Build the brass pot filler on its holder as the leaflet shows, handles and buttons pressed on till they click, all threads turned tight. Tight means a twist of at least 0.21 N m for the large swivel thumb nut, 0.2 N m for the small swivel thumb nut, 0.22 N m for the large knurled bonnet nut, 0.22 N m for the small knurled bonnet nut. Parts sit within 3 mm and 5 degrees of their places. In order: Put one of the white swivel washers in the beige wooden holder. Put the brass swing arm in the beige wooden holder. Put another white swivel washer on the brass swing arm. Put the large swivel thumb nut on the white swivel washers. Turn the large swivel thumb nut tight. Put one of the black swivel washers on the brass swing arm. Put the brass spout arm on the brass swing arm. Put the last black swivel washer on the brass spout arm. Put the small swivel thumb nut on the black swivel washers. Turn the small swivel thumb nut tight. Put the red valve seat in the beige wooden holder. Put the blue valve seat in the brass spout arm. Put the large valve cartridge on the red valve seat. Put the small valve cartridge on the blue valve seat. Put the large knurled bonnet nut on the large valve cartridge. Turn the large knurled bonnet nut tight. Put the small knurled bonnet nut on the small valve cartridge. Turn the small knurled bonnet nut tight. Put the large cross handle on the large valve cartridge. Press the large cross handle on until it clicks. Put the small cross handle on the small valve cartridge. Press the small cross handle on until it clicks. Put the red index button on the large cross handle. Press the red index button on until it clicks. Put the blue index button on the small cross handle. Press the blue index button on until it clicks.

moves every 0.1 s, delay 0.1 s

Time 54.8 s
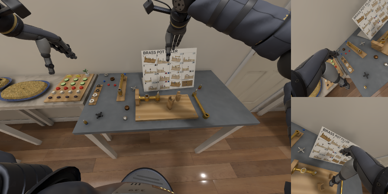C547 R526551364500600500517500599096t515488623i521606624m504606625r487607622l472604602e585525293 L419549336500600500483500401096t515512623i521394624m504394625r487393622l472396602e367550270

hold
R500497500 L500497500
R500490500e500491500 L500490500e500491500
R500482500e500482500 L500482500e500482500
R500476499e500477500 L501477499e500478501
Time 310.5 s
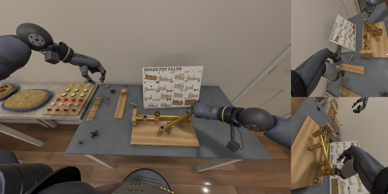C547 R561612313501586551409480536014t516526624i516566625m506543573r490540565l479539559e637562223 L442574340500600500418500442022t515472625i523435626m506435625r490460566l479461559e368550274

R516532495513490496500
R511522499510493497500
R508514501507496498500
R505511501505497498500
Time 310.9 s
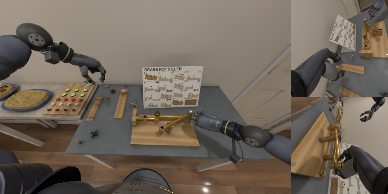C547 R567623312498576565404480521017t515524625i515569625m506543574r490540566l479539560e637561219 L442574340500600500418500442022t515472625i523435626m506435625r490460566l479461559e368550274

R505511501504497498500
R506511501504497498500
R507511501505497499500
R507513502506496499500
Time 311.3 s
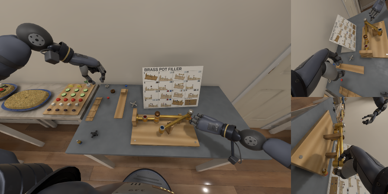C547 R570628313498572570403481516017t515524625i515569625m506543574r490540566l479539560e637564219 L442574340500600500418500442022t515472625i523435626m506435625r490460566l479461559e368550274

R507514502506496499500
R508515503506496498500e497516496
R507515504507496498500e497515498
R507515504506497499500e496518496
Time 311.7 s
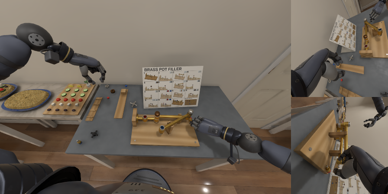C547 R573634315495565576402482509017t515524625i515569625m506543574r490540566l479539560e636571217 L442574340500600500418500442022t515472625i523435626m506435625r490460566l479461559e368550274

R506513504505498499500e495519496
R503508502e497512496
R501503501
hold
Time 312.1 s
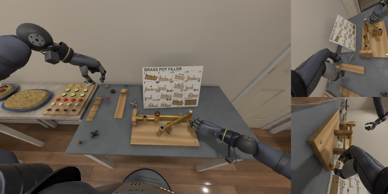C547 R575638316493561579402483505017t515524625i515569625m506543574r490540566l479539560e634576215 L442574340500600500418500442022t515472625i523435626m506435625r490460566l479461559e368550274

hold
R499500500500499500500
hold
hold
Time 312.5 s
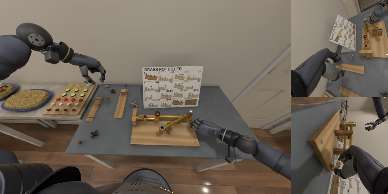C547 R575638316493561579402483504017t515524625i515569625m506543574r490540566l479539560e634576216 L442574340500600500418500442022t515472625i523435626m506435625r490460566l479461559e368550274

R499504506
R498508512e496516506
R497511514500501500500e494520507
R498511514e494518507
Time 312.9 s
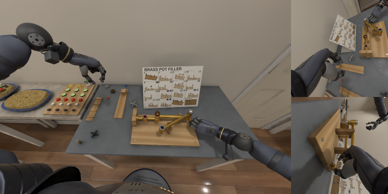C547 R574641320493561579402483505017t515524625i515569625m506543574r490540566l479539560e633582218 L442574340500600500418500442022t515472625i523435626m506435625r490460566l479461559e368550274

R499509512e494515507
R499507509e495512506
R499505507e496510504
R499504506
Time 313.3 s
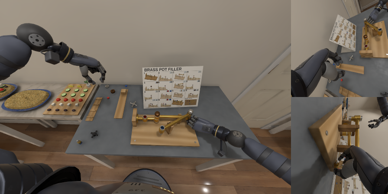C547 R573644324493560579402482505017t515524625i515569625m507543574r490540566l479539560e630587220 L442574340500600500418500442022t515472625i523435626m506435625r490460566l479461559e368550274

R500504505t500506500i500496500
Ri500495500
Rt500506500i500495500
Rt500505500i500495500
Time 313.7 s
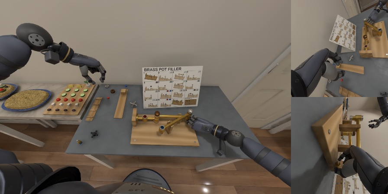C547 R573646325493560579402482504009t515530625i515565625m506542573r490540566l479539560e630589220 L442574340500600500418500442022t515472625i523435626m506435625r490460566l479461559e368550274

R499499503t500504500i500495500
Rt500501500i500498500
Rt501508497i501491497m500501500r500500499l500500499
Rt502516494i503484494m500501498r500500497l501500497
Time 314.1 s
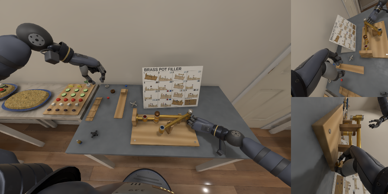C547 R573646325493560579402483504007t515531625i515563626m506542573r490540566l479539560e629589221 L442574340500600500418500442022t515472625i523435626m506435625r490460566l479461559e368550275

Rt502522492i503480492m500500497
Rm500500497r500500497
Rm500500497r500500497l501500497
Ri503483494m500500497
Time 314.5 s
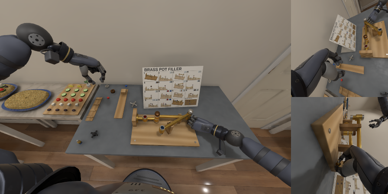C547 R573646325493561579402483505003t515533624i516560624m506543569r490540562l479539557e630589221 L442574340500600500418500442022t515472625i523435626m506435625r490460566l479461559e368550274

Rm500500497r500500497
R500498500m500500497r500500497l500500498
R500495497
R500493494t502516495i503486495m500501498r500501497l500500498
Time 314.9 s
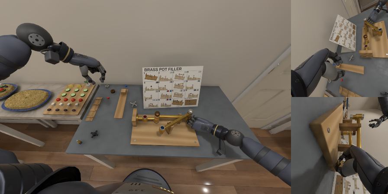C547 R573645325493561579402483505003t515534624i516560625m506543565r490540559l479539554e630588220 L442574340500600500418500442022t515472625i523435626m506435625r490460566l479461559e368550274

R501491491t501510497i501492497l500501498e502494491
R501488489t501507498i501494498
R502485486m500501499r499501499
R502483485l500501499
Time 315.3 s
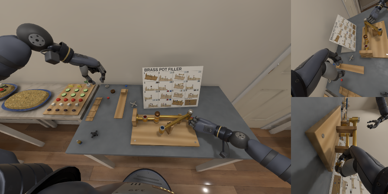C547 R574640320493561579402483505004t515534624i516561625m506544564r490541557l479540552e632583216 L442574340500600500418500442022t515472625i523435626m506435625r490460566l479461559e368550274

R501486486t501508498i501492498m500501499r499501499
R501490490e502491490
R500494494t501510497i501490497r500502499l500501500
Rt501512496i501488496
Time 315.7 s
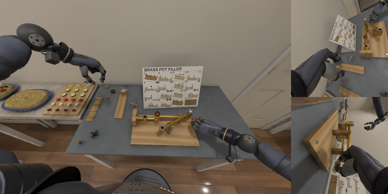C547 R574635316493561579402483505004t515534624i516561625m506545563r490542556l478541551e633578212 L442574340500600500418500442022t515472625i523435626m506435625r490460566l479461559e368550274

R500499500t502514495i502486495
Rt502516494i502484494
Rt502518494i503482493
Ri503481493
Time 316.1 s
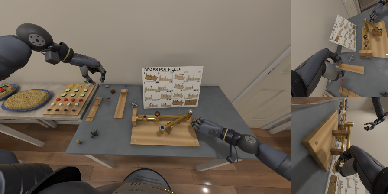C547 R574635315493561579402483505003t516535624i516560625m506545563r490543556l478542551e633578212 L442574340500600500418500442022t515472625i523435626m506435625r490460566l479461559e368550274

Rt502519493
hold
hold
R504494500496499500500
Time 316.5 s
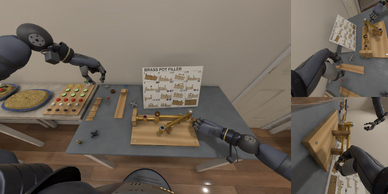C547 R574635316493561579402483505000t516538623i516556624m506545563r490543556l478542551e633578212 L442574340500600500418500442022t515472625i523435626m506435625r490460566l479461559e368550274

R507488500492499500500
R510484500488499500500
R512484500484500500500t501513495i502488495
R513486501482500500500t501506498i501494498l500500499
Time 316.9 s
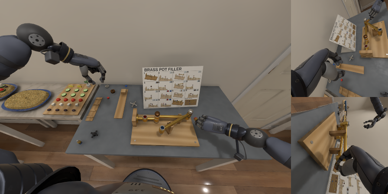C547 R578629315492573567402484507000t516539623i516556624m506545563r490543556l478542551e636569216 L442574340500600500418500442022t515472625i523435626m506435625r490460566l479461559e368550274

R512489502482500500500t500504499i500496499
R511492503481500500500
R510494504481500500500t501506499i501495499
R509497504481500500500i501494498
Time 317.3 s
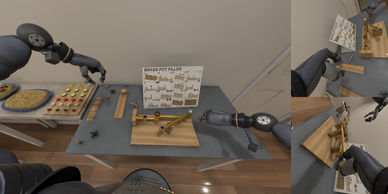C547 R583626315492589544402486511000t516538623i516557624m506545563r490543556l478542550e636571221 L442574340500600500418500442022t515472625i523435626m506435625r490460566l479461559e368550274

R509499504482500500500
R508502505482500501500
R507504505482500501500
R507506505481500500500
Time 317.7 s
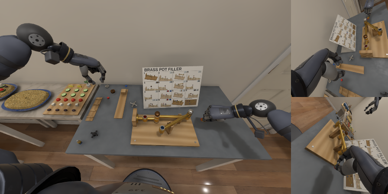C547 R587627316491598518402488514000t516538624i516557624m506545563r490543556l478542550e633578231 L442574340500600500418500442022t515472625i523435626m506435625r490460566l479461559e368550274

R507507505481501499500
R506509505482501500500
R507511505482501500500
R507513505482501500500
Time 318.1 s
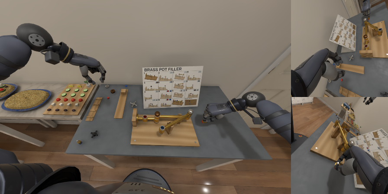C547 R590631318491599490402493518000t516538624i516557624m506545563r490543556l478542550e629583244 L442574340500600500418500442022t515472625i523435626m506435625r490460566l479461559e368550274

R507513505483501500500
R506513504485501500500t500508497i501492498
R505512503487501500500t500507497i501493498
R504510502490500500500t500507498
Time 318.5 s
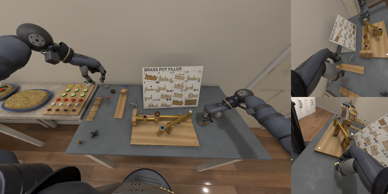C547 R593637318489594467402496521000t516538623i516557625m506545563r490543556l478542550e623586255 L442574340500600500418500442022t515472625i523435626m506435625r490460566l479461559e368550274

R503508501494500500500t501507498
R502505501497500499500
R501503500
hold
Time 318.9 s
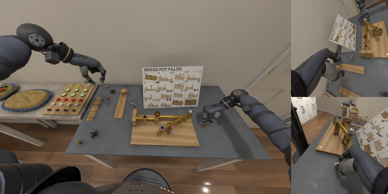C547 R594639319490592462402498521000t515538624i516557625m506545563r490543556l478542550e621587258 L442574340500600500418500442022t515472625i523435626m506435625r490460566l479461559e368550274

hold
hold
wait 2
R500505501498501501500
R500511502497501501500
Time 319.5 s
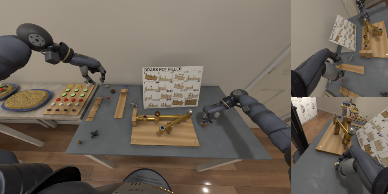C547 R594640319489591461402498522000t515538624i516557625m506545563r490543556l478542550e621588259 L442574340500600500418500442022t515472625i523435626m506435625r490460566l479461559e368550274

R500512501497500501500
R500509500
R500507500
R500505500
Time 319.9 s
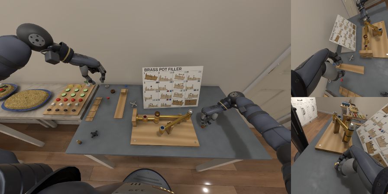C547 R594645319489590458402498522000t515538624i516557625m506545563r490543556l478542550e619590260 L442574340500600500418500442022t515472625i523435626m506435625r490460566l479461559e368550274

R500503500499500500500
Rt501505498i501495498
Rt500502500i500498500
Rt500499500i500501500
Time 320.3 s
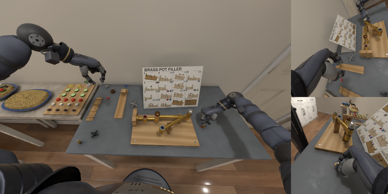C547 R594645319488590457402498522000t516537624i516557625m506545563r490543556l478542550e618590261 L442574340500600500418500442022t515472625i523435626m506435625r490460566l479461559e368550274

Rt500498500i500503500
Rt500497500i500504500
Rt499496500i499505500
Rt500488500i499510500m500499505r500498504l501498502
Rt499489500m500499504r500499504l501498505
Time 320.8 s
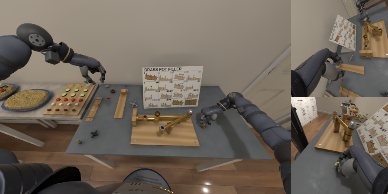C547 R594646319488590457402498522005t516534624i516562625m506545563r490543556l478542550e618590261 L442574340500600500418500442022t515472625i523435626m506435625r490460566l479461559e368550274

Rt500493500m500499508r500498507
Ri500502501r500500504l501499506
Rm500500506r500500504
Rm500500502r500500502l500500504
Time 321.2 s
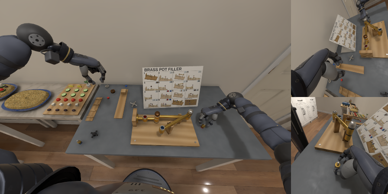C547 R594645319489590457402498522017t515525624i515570625m506543571r490541562l479539557e618590261 L442574340500600500418500442022t515472625i523435626m506435625r490460566l479461559e368550274

Rm500500502r500500502l500500502
Rm500500502
Rr500499501
R500499500r500499501
R500493500
R500487500e505492498
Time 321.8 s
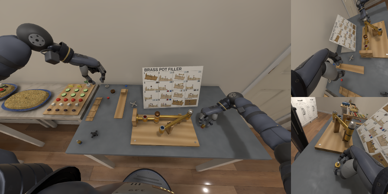C547 R594645319489590457402498522017t515525624i516569626m506543574r490540565l479539559e619590261 L442574340500600500418500442022t515472625i523435626m506435625r490460566l479461559e368550274

R500483500
R500483500
R500492500
R500503500
